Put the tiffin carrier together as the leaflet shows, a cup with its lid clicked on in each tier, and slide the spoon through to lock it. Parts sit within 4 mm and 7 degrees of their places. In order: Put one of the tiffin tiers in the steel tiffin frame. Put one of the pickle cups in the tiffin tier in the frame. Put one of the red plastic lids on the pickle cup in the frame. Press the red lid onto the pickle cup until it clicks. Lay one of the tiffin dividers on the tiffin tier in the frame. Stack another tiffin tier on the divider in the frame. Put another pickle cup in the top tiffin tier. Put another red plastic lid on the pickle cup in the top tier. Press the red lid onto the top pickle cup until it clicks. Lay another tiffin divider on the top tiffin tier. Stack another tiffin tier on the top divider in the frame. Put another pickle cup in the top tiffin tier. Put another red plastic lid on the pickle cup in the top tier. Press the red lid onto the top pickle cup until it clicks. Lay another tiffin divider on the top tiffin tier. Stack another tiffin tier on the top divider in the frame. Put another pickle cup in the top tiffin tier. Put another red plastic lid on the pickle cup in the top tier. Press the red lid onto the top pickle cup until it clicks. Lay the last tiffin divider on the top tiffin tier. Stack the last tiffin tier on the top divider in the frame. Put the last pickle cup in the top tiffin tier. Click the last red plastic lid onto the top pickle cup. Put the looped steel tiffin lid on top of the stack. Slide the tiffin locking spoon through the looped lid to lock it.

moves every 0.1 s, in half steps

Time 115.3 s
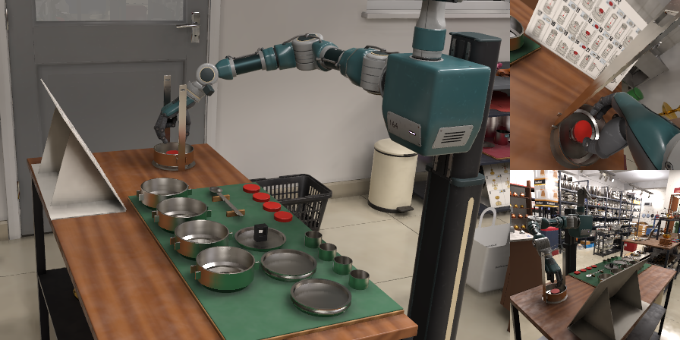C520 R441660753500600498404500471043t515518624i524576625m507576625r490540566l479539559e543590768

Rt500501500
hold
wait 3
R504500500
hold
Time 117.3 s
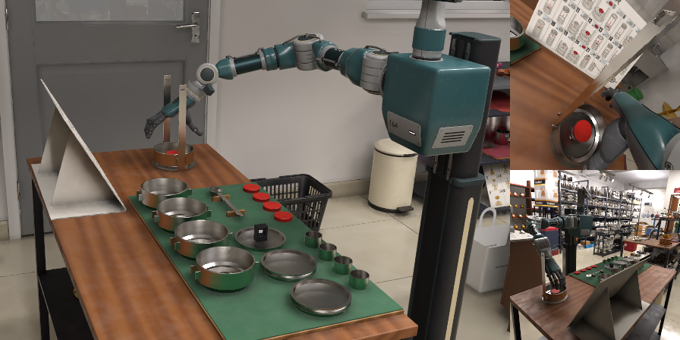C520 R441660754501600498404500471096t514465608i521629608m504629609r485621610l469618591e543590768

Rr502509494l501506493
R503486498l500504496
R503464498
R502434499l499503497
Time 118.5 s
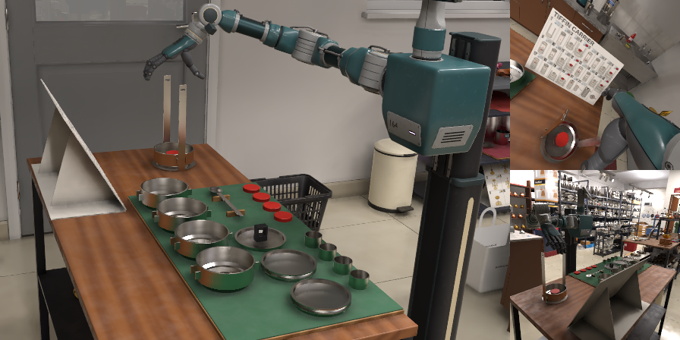C520 R441613753500600498405500470096t515463606i521630607m504630608r487630604l470624585e543587768

R529444443501496502500
R541470420501492502500i500495505m500495505l502495505
R548488404500490500500t500503503i500494504m500495504r500495504
R552498398500490500500t500503502
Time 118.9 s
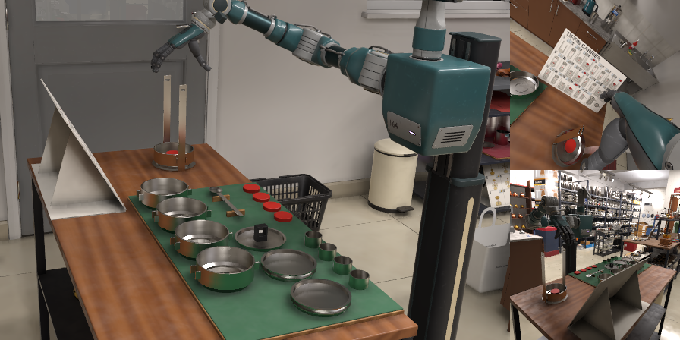C520 R449605738500600498406499465096t515469612i521623613m504624615r487625610l472618592e544587769

R551502396500492500500t500504502
R551502396500490500500t500501500m500499500
R551504396497490499500t500503502i500497502m500498501
R552508395497490499500t500501501i500501500m500499500
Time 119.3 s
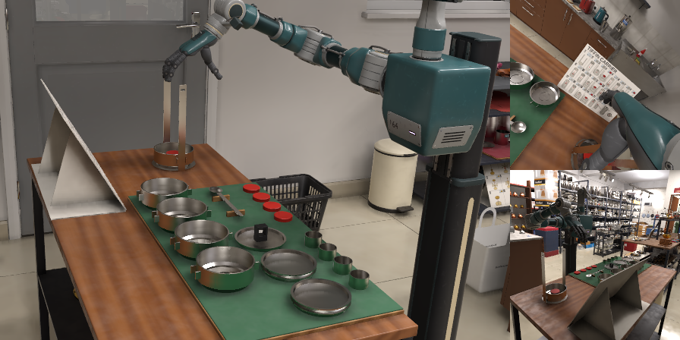C520 R459606716500600498409499459096t515472614i521620615m504621616r487622612l472618591e545587769

R552514398498490501500t500503501i500499500m500499500
R552520398500490500500t500500499i500501499m500501499
R550524399500490500500t500499499
R550524399498490501500
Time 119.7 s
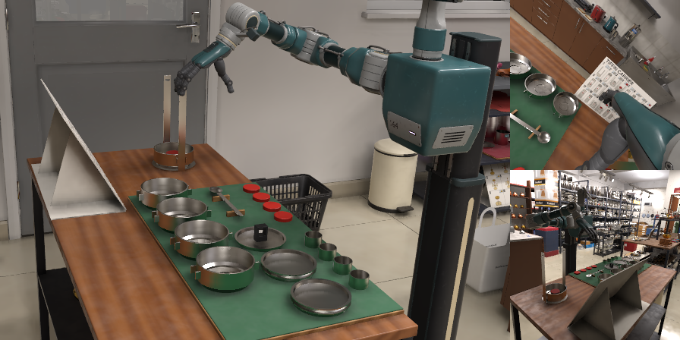C520 R470610694499600499412499453096t516476615i521620615m504621616r487622612l472618591e542587767

R550526399498490501500
R551526401500490500500
R551528401500490500500
R550526399498492501500
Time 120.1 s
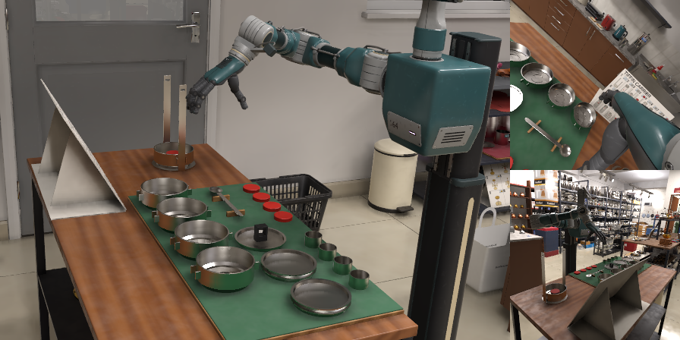C520 R480616674499600498415499447096t515474615i521620615m504621616r487622612l472618591e533586762

R550526399498492501500e452472458
R551526401500490500500e451452452
R551526401500490500500e446462443
R551528401500490500500e440484429
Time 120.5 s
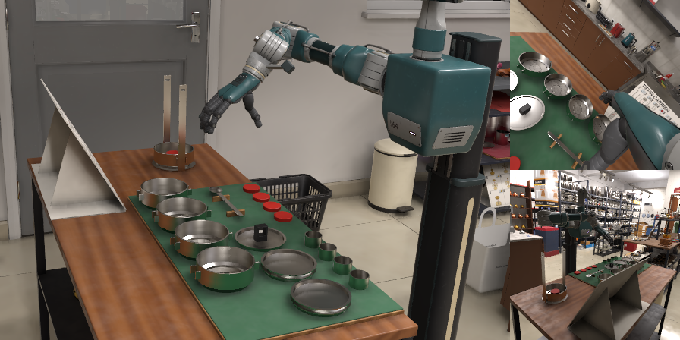C520 R490622652499600498419498442096t515474615i521620615m504621616r487622612l472618591e521579750

R550528399498490501500e440490421
R550528399498490501500e442494413
R551528401498490501500e446498409
R551526401498490501500e452496403
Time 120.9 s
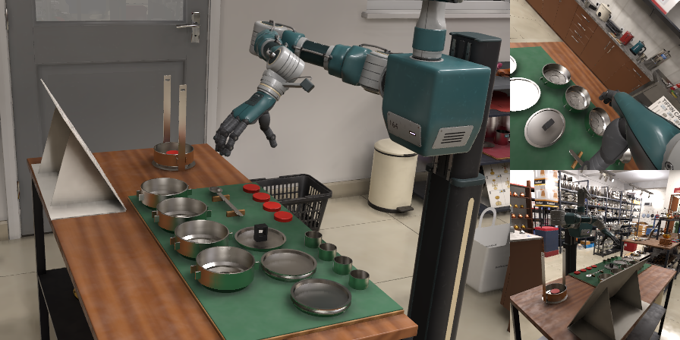C520 R500628631499600498423498436096t515474615i521620615m504621616r487622612l472618591e508578731

R551526401500492500500
R551528401500492500500
R551528401498490501500
R549528402498490501500e482512390
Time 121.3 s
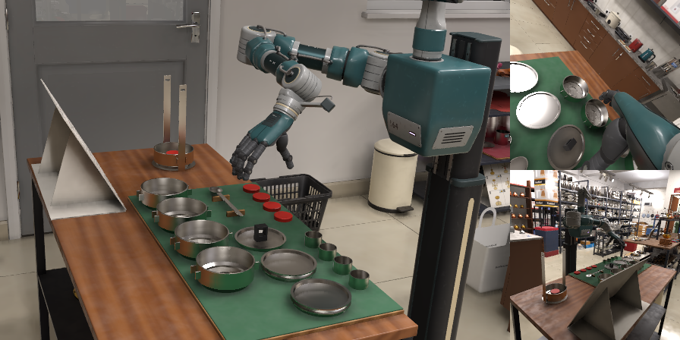C520 R511634610499600498428498431096t515474615i521620615m504621616r487622612l472618591e501579707

R549526402498490501500e492508387
R551528401500490500500
R551528401500492500500
R549528402498492501500
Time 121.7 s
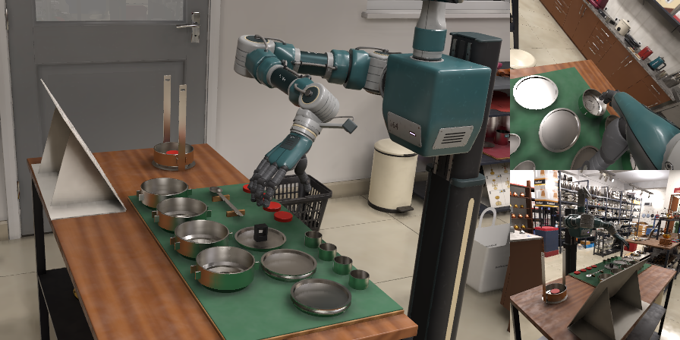C520 R521640589499600499432498426096t515474615i521620615m504621616r487622612l472618591e500582682

R549526402498490501500e519518401
R551528401498490501500e526518401
R551528401498490501500e533522402
R548532404498492501500e537528409
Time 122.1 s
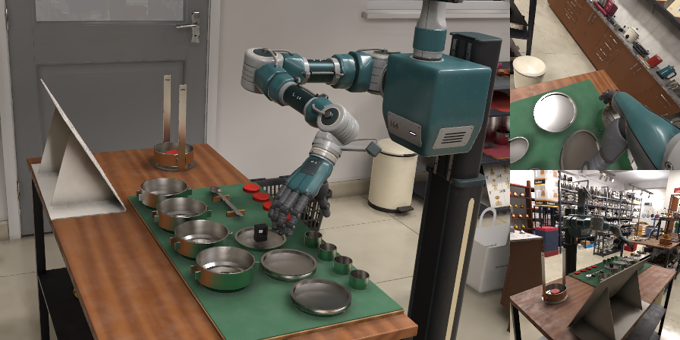C520 R531646568499600498438498422096t515474615i521620615m504621616r487622612l472618591e506586661

R544538409499492503500
R537548425499492503500e539578436
R527556447498494501500e532604463
R514560473e524600486
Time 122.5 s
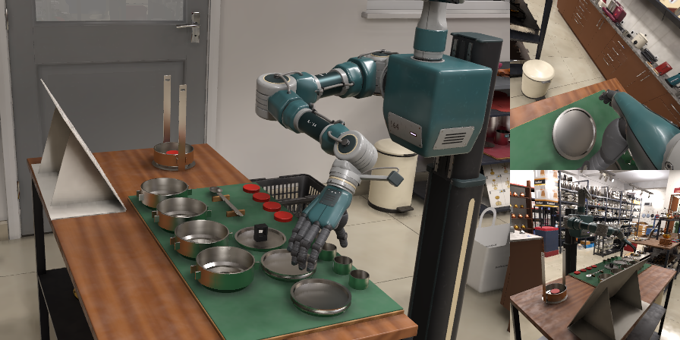C520 R539656552498600498442498418096t515474615i521620615m504621616r487622612l472618591e514600647

R507556489e520580498
R503546498e513562506
R502528499e510542506
R500512500e506524503
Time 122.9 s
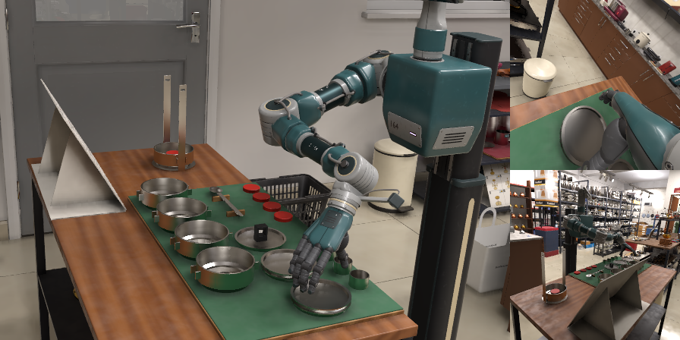C520 R540666550498600498442497418096t515474615i521620615m504621616r487622612l472618591e517613647

hold
hold
R501500502
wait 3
R502500503
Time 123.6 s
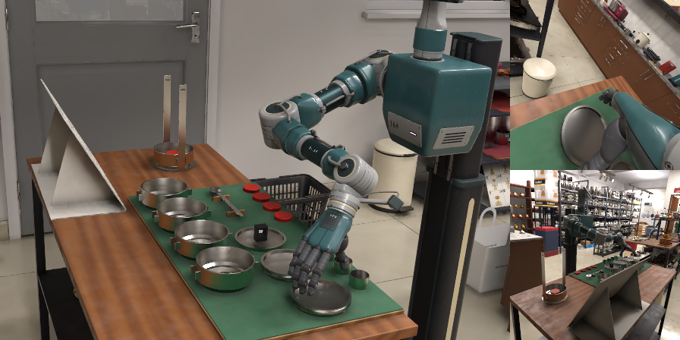C520 R540666550498600497442497418096t515474615i521620615m504621616r487622612l472618591e518614647

R500500504
hold
hold
hold
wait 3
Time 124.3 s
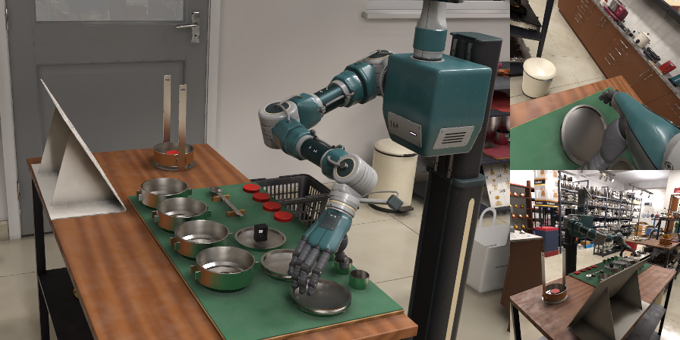C520 R540666551498600497442497418096t515474615i521620615m504621616r487622612l472618591e517614647

R501514497e506522503
R500528496e515542505
R501534497e513538506
R500530500
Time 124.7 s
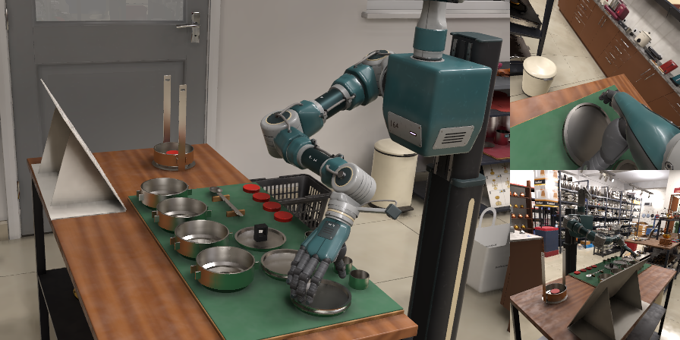C520 R539672550498600498442497418096t515474615i521620615m504621616r487622612l472618591e519620648

R501528502
R500524500
R502514499
hold
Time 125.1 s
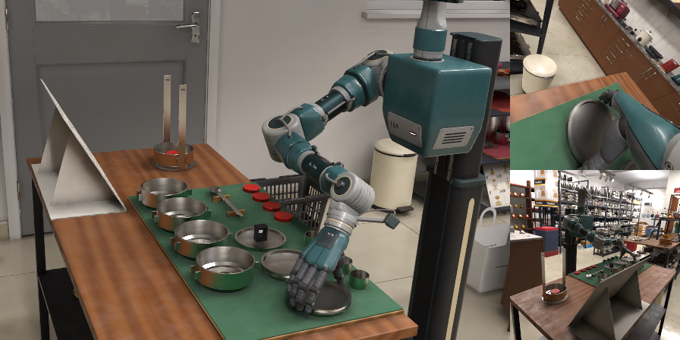C520 R539676550498600497442497418096t515474615i521620615m504621616r487622612l472618591e521623648

R503500501
Rt500500501i500499501m500499501r500498501l500499501
Rt500503502i500500501m500499500
Rt500502502i500499501m500499502r500498501
Rt500502501m500499500r500498502l500498502
Rt500509504i500495502m500497501
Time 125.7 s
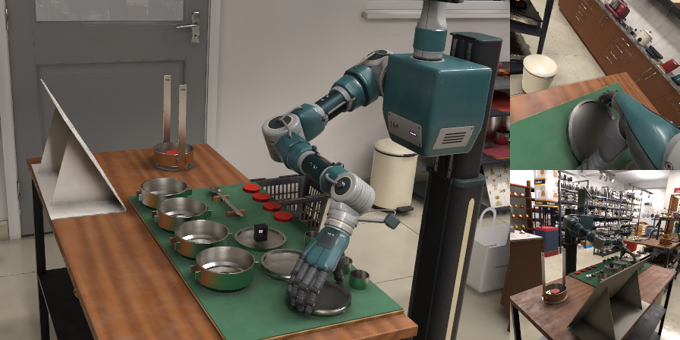C520 R539676550498600497442497418096t515476617i521619616m504619617r488619614l472616593e521623648

Rt500516505i500492503m500495501l500499501
Rt500517506i500491504
Rt500513504r500496502l500497503
Rt501512504i499492503m500496501
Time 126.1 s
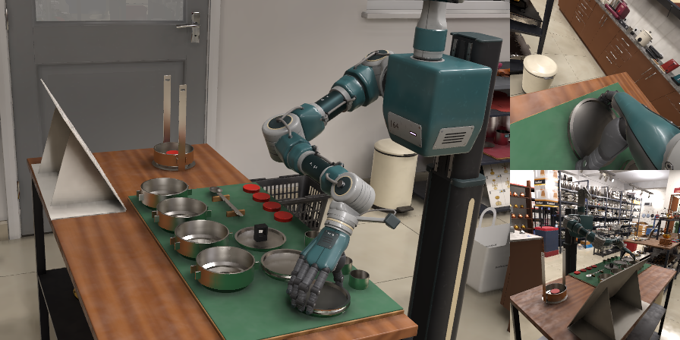C520 R539676550498600497442497418096t515484620i521616617m504618617r488616616l472614595e521623648

Rt501512503i499491503
Rt500514504i499490504m500494503r500498501l500498502
hold
Rt499514504i499490504m501494502l500498501
Rt499515504i499489504m501494502l500498501
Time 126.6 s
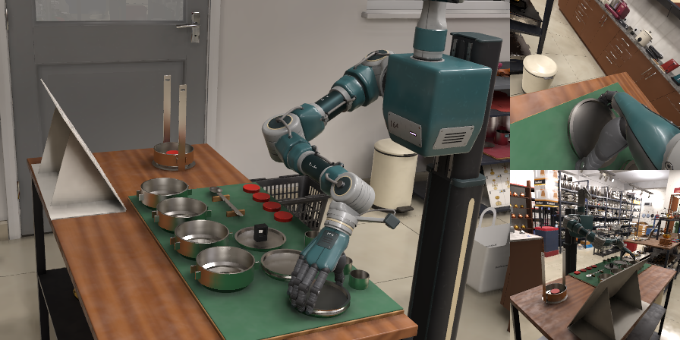C520 R539676550498600497442497418096t515484620i521615618m504616619r487615617l472610598e521623648

hold
hold
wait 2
R501476502
R501450502
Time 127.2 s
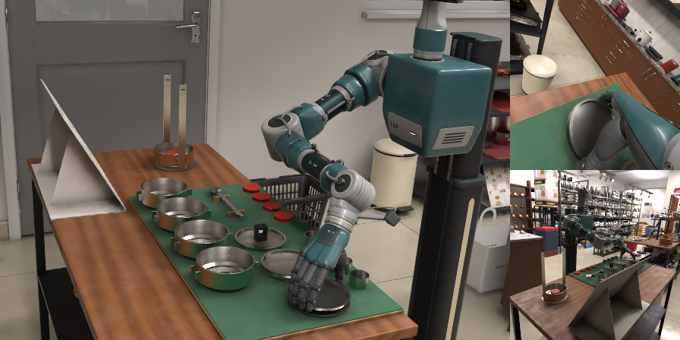C520 R539673550498600497442497418096t515484620i521615618m504616619r487615617l472609599e520622648

R496422509
R490406522500502500500t501515504r501498501e472454512
R479412547500504500500e460454535
R468428572500506500500e456466556
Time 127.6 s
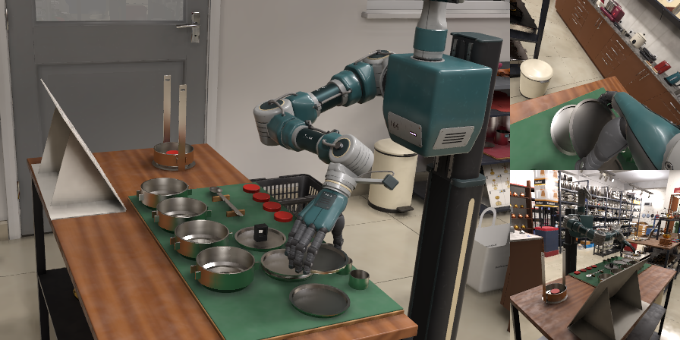C520 R536656557498600497441497420096t516484620i521615618m504616619r488615617l472609598e515614651

R459448591500508500500e455482577
R455460598500510500500e456484588
R456468600502510499500e461482592
R455468598502510499500
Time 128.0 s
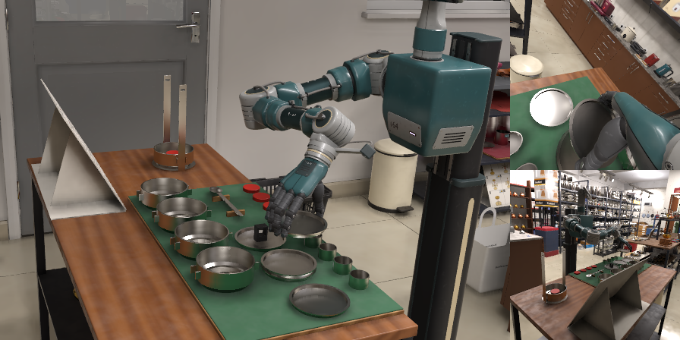C520 R526647578498600497435496424096t516484620i521615618m504616619r488615617l472609598e505610669

R455466598502510499500
R455468598502510499500
R456468600502508499500
R456468600501508502500e493476606
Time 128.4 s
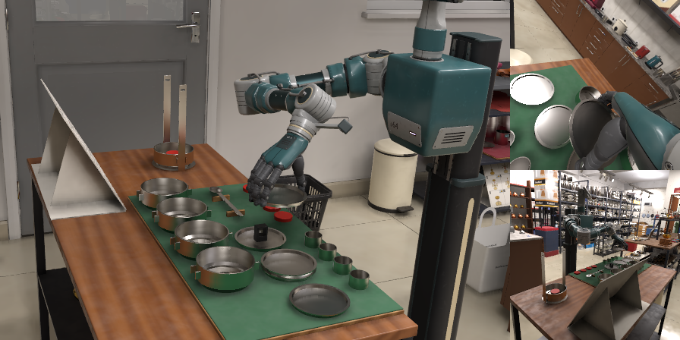C520 R516640599498600497431496428096t516484620i521615618m504616619r488615617l472609598e501607690

R455468598501510502500e500472607
R454466596502510499500t499515504i499489504m500495501r500497501
R454466596502510499500
R455466598502510499500
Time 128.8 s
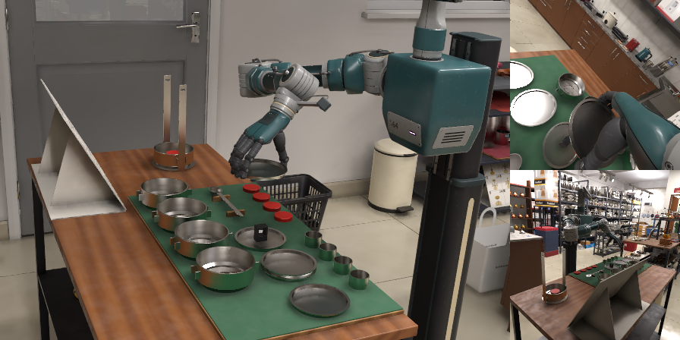C520 R506633619498600497425496433096t516483620i521615618m504616619r487614617l472609598e502602713

R457468597502508499500
R457468597500508500500
R457466597501510502500
R457466597501510502500e556468599
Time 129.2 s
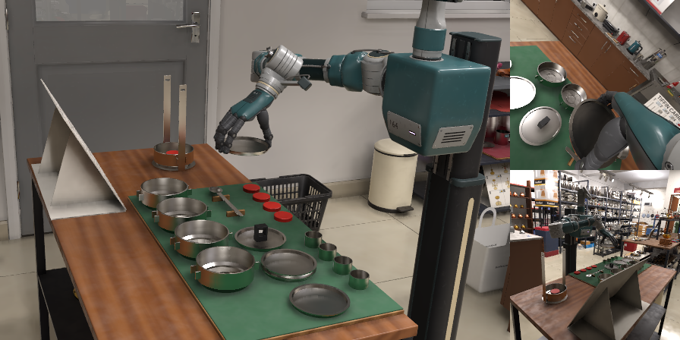C520 R496626640497600497421496438096t516483620i521615618m504616619r487614617l472609598e511598736

R457466597502510499500
R455466598502510499500
R454466596500510500500
R454466596501508502500
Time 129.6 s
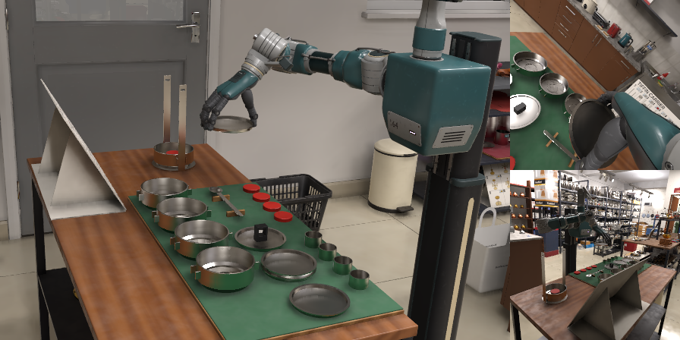C520 R486619661498600497417496444096t516483620i521615618m504616619r487614617l472609598e524592754

R457466597502508499500
R457466597502510499500
R457466597500510500500t498516504m501496501
R457468597501510502500
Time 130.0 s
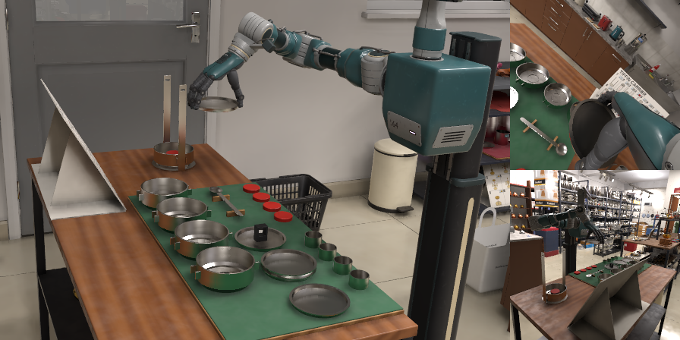C520 R476612682498600497414497450096t515483620i521615618m504616619r487614617l472609598e536589764

R457466597501510502500
R457466597500510500500
R455468598500510500500
R455472598500510500500
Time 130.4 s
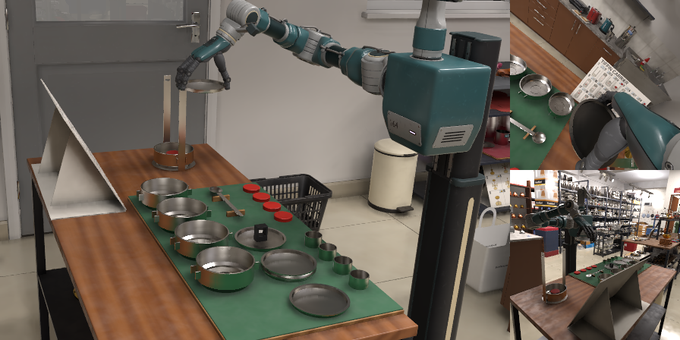C520 R466605703497600497410496456096t514483620i521615618m504616619r487614617l472609598e544587769

R456480600503510501500
R456484600503510501500
R456488602500510500500
R456492602500510500500t500515504
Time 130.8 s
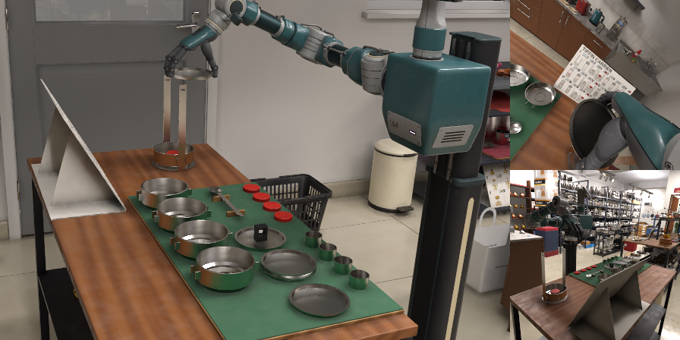C520 R456603725498600497407497462096t514483620i521615618m504616619r487614617l472609598e547586770

R455496601501510502500
R455496598501510502500
R458500594501508502500
R463506584502508499500
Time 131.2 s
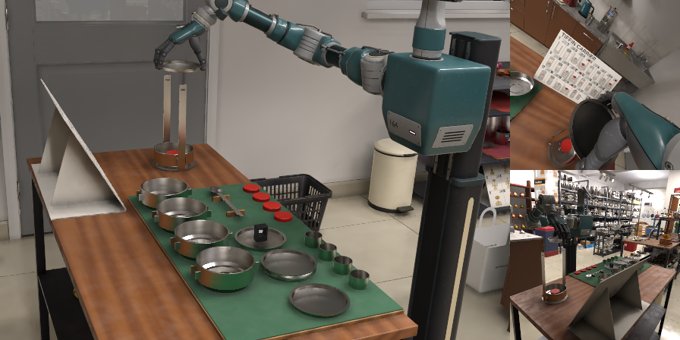C520 R446603746497600497405496468096t515483620i521614618m504616619r487614617l472609598e545587769

R475520561502506499500
R485530534501504502500
R496526514
R502514503t501515504
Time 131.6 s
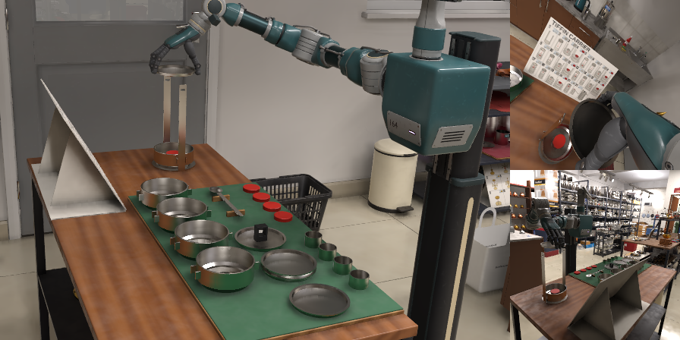C520 R443608753497600497404496471096t515483620i521614618m504616619r487614617l472609598e544587769

hold
R503500498
hold
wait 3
R504496495
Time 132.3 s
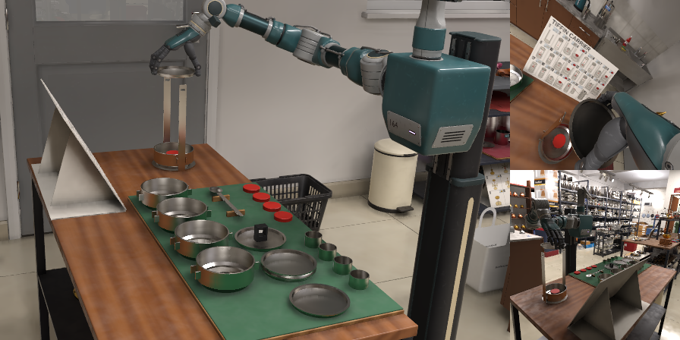C520 R443609753497600498404496471096t516483620i521614618m504616619r487614617l472609598e544587769

hold
hold
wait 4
R503508498499500498500
R502518496
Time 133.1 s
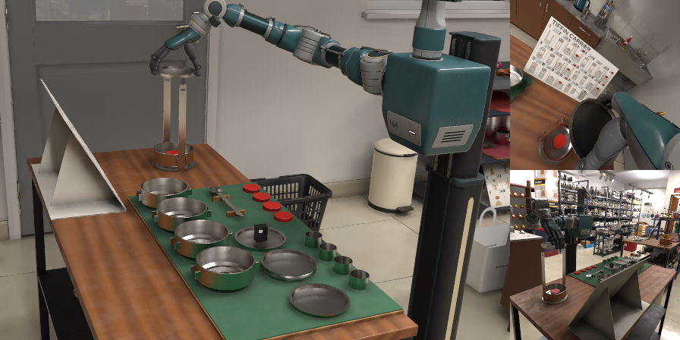C520 R443609753497600497404497471096t516483620i521614618m504616619r487614617l472609598e544587769

R503528498
R503536498
R503548498
R502556499
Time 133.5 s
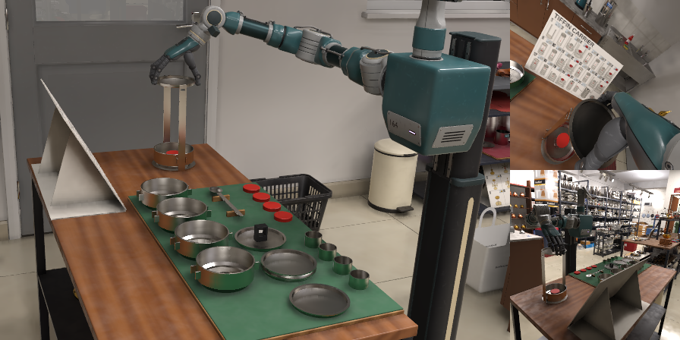C520 R443617752498600497404497471096t516483620i521614618m504616619r487614617l472609598e546587770

R502568499
R503576498t499515503i499489504m500497500r501497501
R503580498
R503578498498500501500
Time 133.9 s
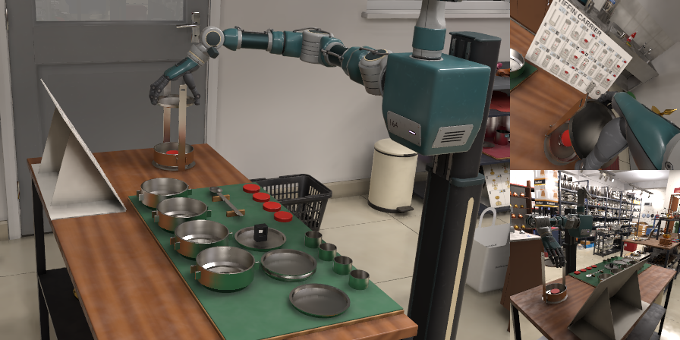C520 R442633752498600497404497471096t516484620i521614618m504616619r488614617l472609598e548587771

R503578498
R502578499
R502580499
R503578498500498500500
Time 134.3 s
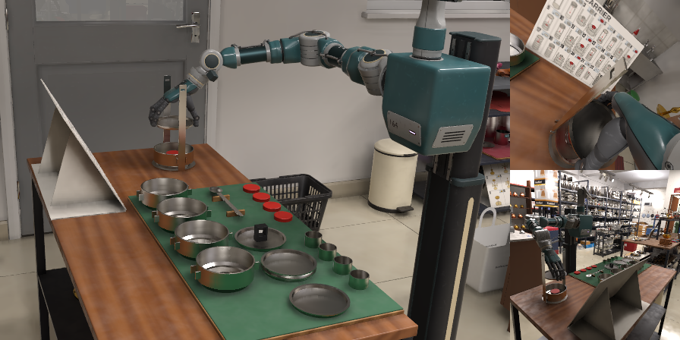C520 R442651752498600496404497471096t516484620i521615618m504616618r488614617l472609598e547588770

R502566496
R502552496
R503532498
R503516498
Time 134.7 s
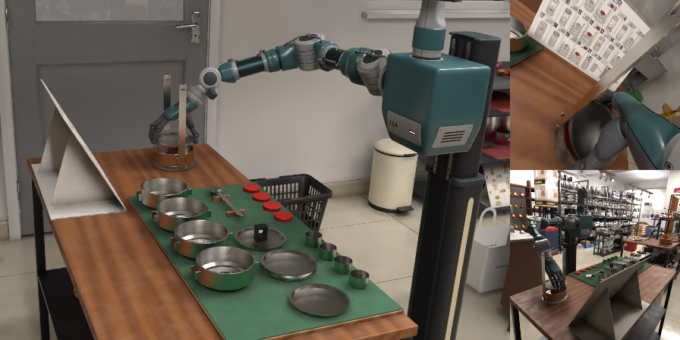C520 R442663752498600496405497470096t516484620i521615618m504616618r488614617l472609598e544591769

R503504498
hold
hold
R502496499t498514504i499488504m501496501
hold
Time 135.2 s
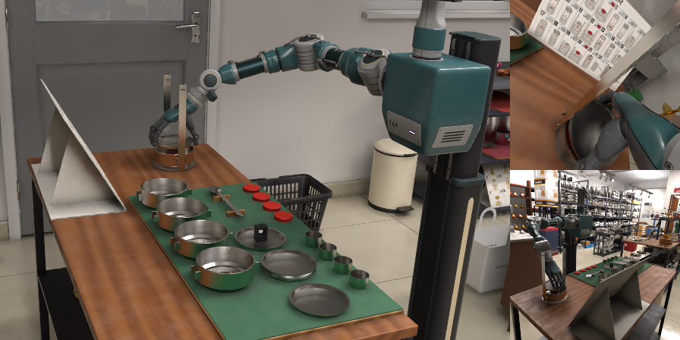C520 R442664752498600496404497471096t515484620i521614618m504616619r488614617l472609598e544591769

hold
hold
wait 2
R503504498
R502512496t501516504i499490504
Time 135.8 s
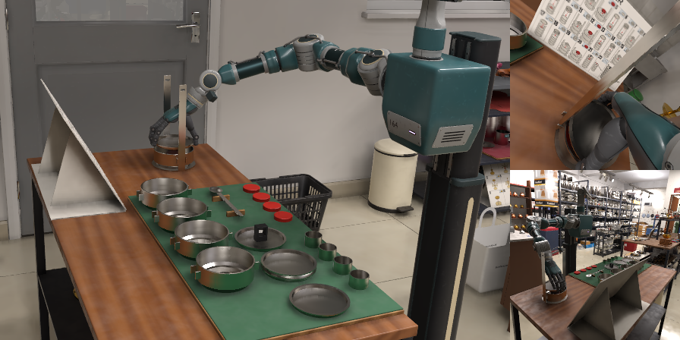C520 R442664752498600496405497471096t514483619i521614619m504616619r488614617l472609598e544591769

R502514496
R503512498
R503508498
R503508498
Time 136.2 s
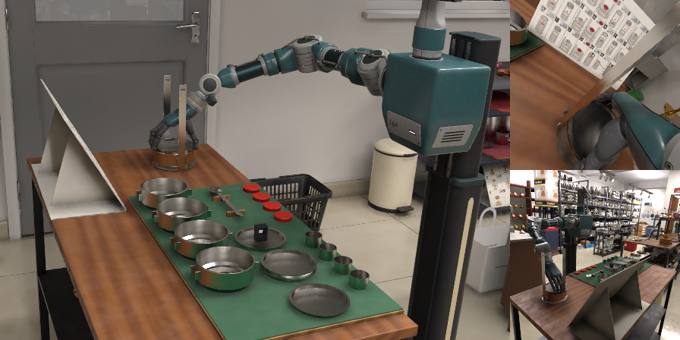C520 R442667752498600496404497471096t515483620i521614619m504616619r488614617l472609598e543592768

R502506496
R502506496
hold
R503504498
hold
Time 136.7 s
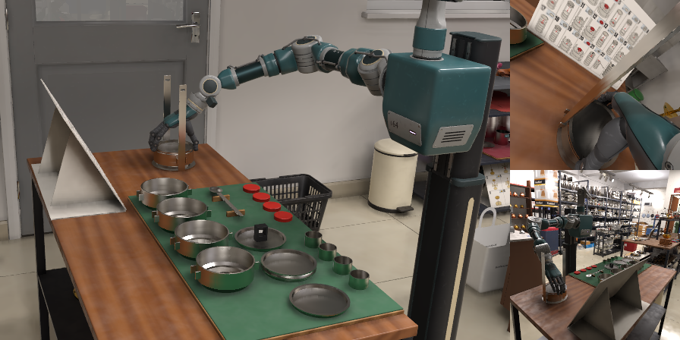C520 R442668752497600496404496471096t515483620i521614619m504616618r488614617l472609598e543592768

hold
R502498499500500500500
hold
hold
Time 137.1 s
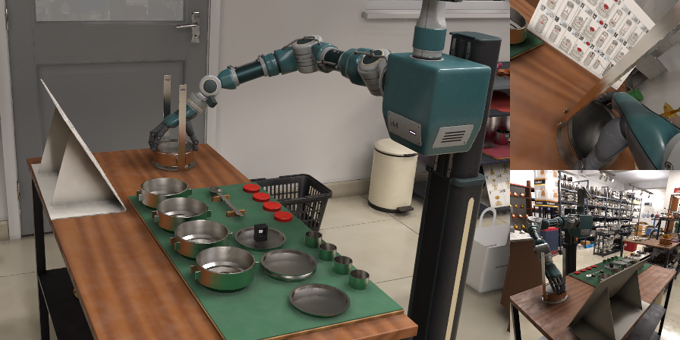C520 R442668752497600496404496471096t516483620i521614619m504616618r488614617l472609598e543592768

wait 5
Rt498515504i498490503m500496501
Rt500507502i499496502m500498501r500499501
Rt501500500i500501500m500501500r500501500
Rt500499499i500501499m500501499r500501499l500501499
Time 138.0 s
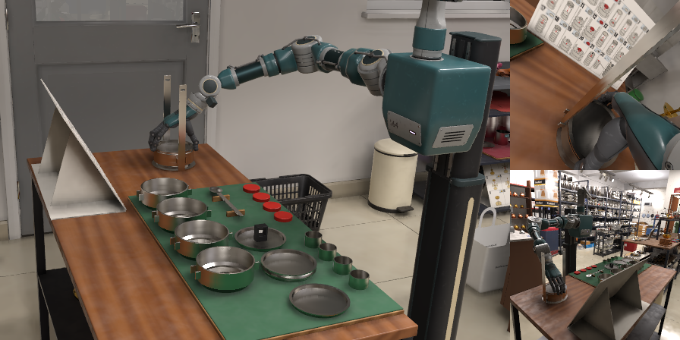C520 R442668752497600496404496471096t516482619i521616618m504617618r488614617l472609598e543592768

Rt497499499i500501499m500502498r500502498l500502498
R503496498t499498499i500502498m500502498r500502498l500503498
Rt500498499m500502498r500502498l500503498
Rt500498499i500501499m500501500
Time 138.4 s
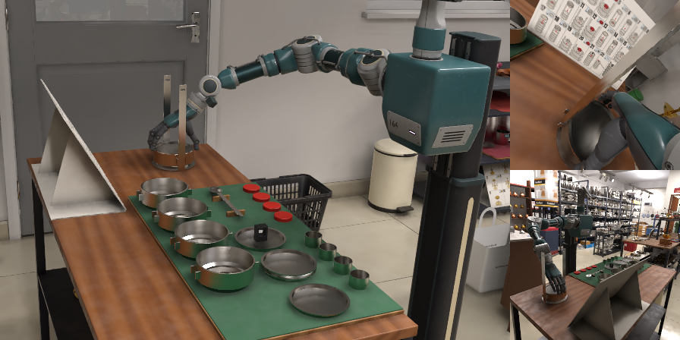C520 R442668752497600496404496471096t515480618i521618616m504619616r487617615l471613596e543592768

Rt500496498m500499501r500503499l500504497
R503492498t499496498i500501500m500499501r500503499l500504497
R503482498502500499500m500500501
R502476496t500498499m500501500
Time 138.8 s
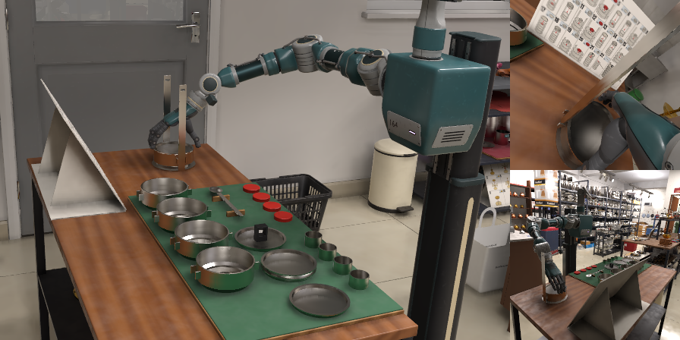C520 R442666752498600497404497471096t515476616i521619616m504619617r487619614l471617593e543592768

R502474496
R502478499
R503484501
hold
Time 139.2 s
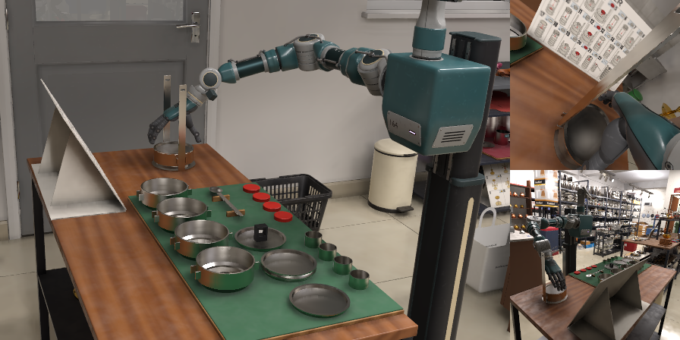C520 R442662752498600497404497471096t515475615i521619616m504620617r487620614l471617593e544591769

Rr500501500
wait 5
R503476498
R503450498
R502418499
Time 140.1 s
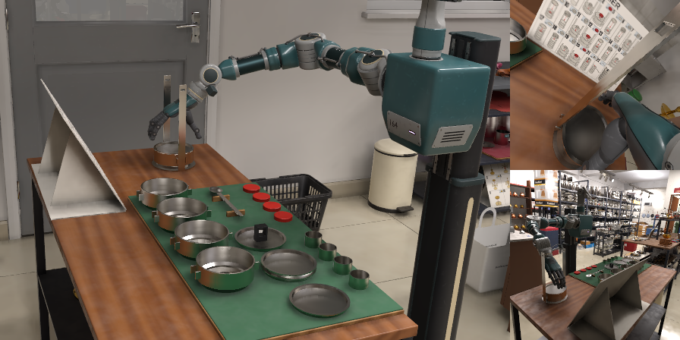C520 R442658752498600497404497471096t515475615i521619616m504620617r487621614l471617593e545590769

R501398497
R502388499
R502386499
R502386499500502500500
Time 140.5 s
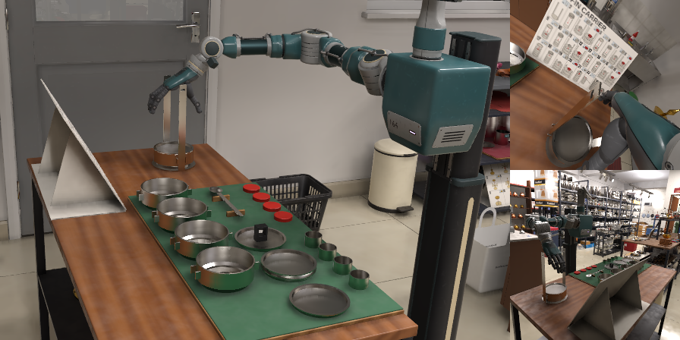C520 R442636752498600497405497470096t515475615i521619616m504620617r487621614l471617593e548587771

R502386499
R502388496500500500500
R505394488500498500500t500497498i500503498m500503498r500502498l500502498
R510418466500494500500t500496498r500503497
